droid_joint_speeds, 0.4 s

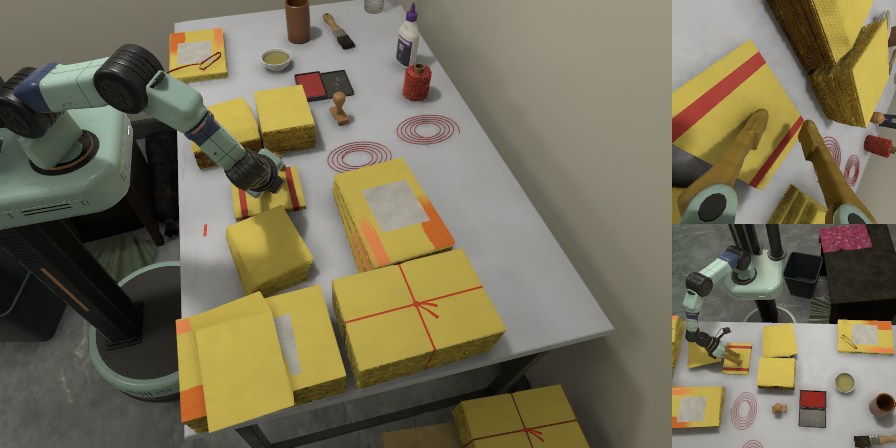R joints 26 62 82 -130 -56 -12, 411 -16 44, 17 62 -76, 72 45 53, 40. Torso joints 627. Camera 404 -657 717, 13 58 -80, 97 -23 0

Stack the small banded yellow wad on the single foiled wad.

[0.16, -0.45, 1.26, 0.44, 0.41, -0.91, 0.59, -0.001]
